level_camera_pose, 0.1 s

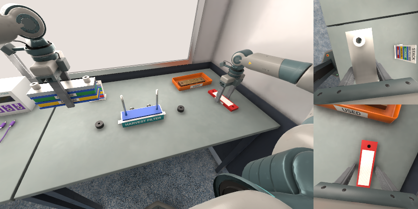R 417 502 589, 0 100 0, 92 0 40, 77. L -338 320 371, 0 100 0, -26 0 97, 59. Base. Head -26 43. Camera 518, 0 69 73, 100 0 0
R604626397500600500592500540077 L415580343500600500474500597059 B500500500 E500500

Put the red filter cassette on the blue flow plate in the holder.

R604626397500600500591500540044 L416578343500600500474500597048
